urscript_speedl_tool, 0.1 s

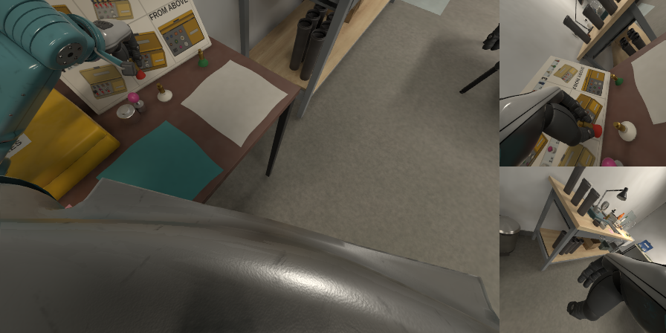R 510 280 359, 0 100 0, 12 0 99, 40, tips 15 19 124, 21 74 125, 4 74 125. L -281 344 399, -15 97 20, -7 19 -98, 9, tips 15 -33 125, 21 -56 126, 4 -58 125. Base. Head 14 69. Camera 462, 0 93 36, 100 0 0

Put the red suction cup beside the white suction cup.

speedl(in_tool([0.000, 0.000, 0.000, 0.00, 0.00, 0.00]), a=5) # right
rq_move(148) # right
set_thumb([0.000, 0.000, 0.000]) # right
set_index([0.000, 0.000, 0.000]) # right
set_middle([0.000, 0.000, 0.000]) # right
speedl(in_tool([0.149, -0.106, 0.041, 0.24, -0.23, -0.29]), a=5) # left
rq_move(255) # left
set_thumb([0.000, 0.000, 0.000]) # left
set_index([0.000, 0.000, 0.000]) # left
set_middle([0.000, 0.000, 0.000]) # left
set_base([0.000, 0.000, 0.00])
set_head([0.00, 0.00])
